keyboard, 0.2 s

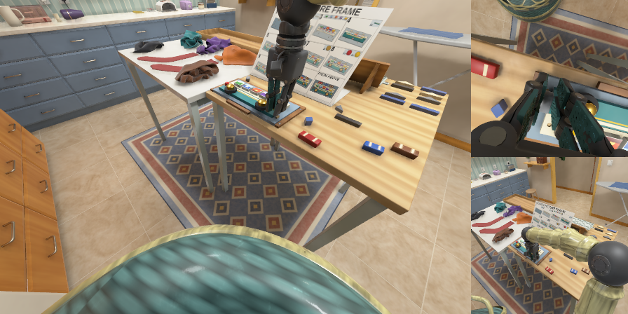R 126 251 436, 0 100 0, -68 0 73, 17. Base. Camera 1135, 0 74 67, 100 0 0

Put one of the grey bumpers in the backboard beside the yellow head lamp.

> f6 s1 x16
